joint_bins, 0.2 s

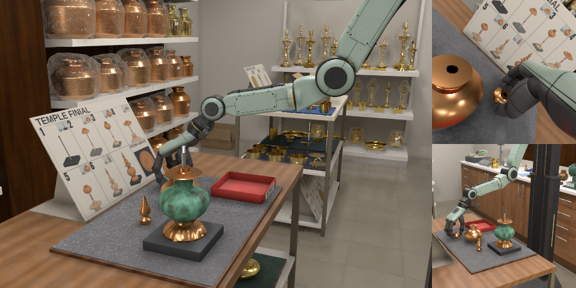R joints -5 19 60 3 -42 -4, 697 75 39, 0 0 -100, 99 13 0, 45, tips 20 23 149, 31 88 150, 8 88 150, -14 52 67. Torso joints 824. Camera 204 1152 476, 30 -92 -26, -95 -32 1

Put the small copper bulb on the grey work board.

128 128 128 128 128 128 67 128 126 128 128 129 128 128 129 128 128 128 128 128
